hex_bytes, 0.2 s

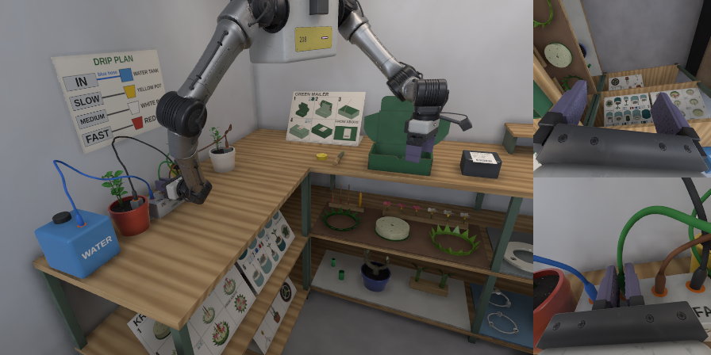R -421 456 998, -90 1 43, 43 0 90, 12. L 434 330 840, 0 100 0, -70 0 -71, 94. Camera 551, -3 41 91, 100 6 0

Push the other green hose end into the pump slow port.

77B8147E88007B8800FEB800801800800800800000
